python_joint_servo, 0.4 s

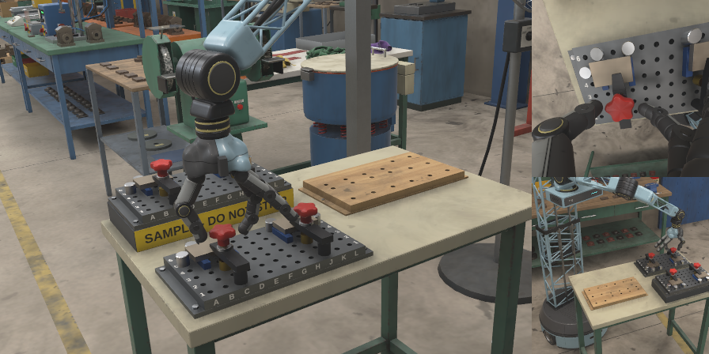R joints -7 86 54 77 -76 56 -158, 674 466 107, 0 0 -100, -56 -83 0, 57, tips 0 -41 176, 30 125 157, 0 39 178, -30 124 157. Torso joints 840. Camera -29 1169 570, 60 -72 -35, -78 -63 -6
arm.servo_j([-0.122, 1.503, 0.938, 1.336, -1.325, 0.979, -2.757])
arm.gripper.move(0.057)
arm.move_thumb(0.000, -0.041, 0.176)
arm.move_index(0.030, 0.125, 0.157)
arm.move_middle(0.000, 0.039, 0.178)
arm.move_ring(-0.030, 0.124, 0.157)
torso.move(0.840)

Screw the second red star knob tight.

arm.servo_j([-0.122, 1.503, 0.938, 1.336, -1.324, 0.978, -2.754])
arm.gripper.move(0.042)
arm.move_thumb(0.000, -0.032, 0.176)
arm.move_middle(0.000, 0.031, 0.178)
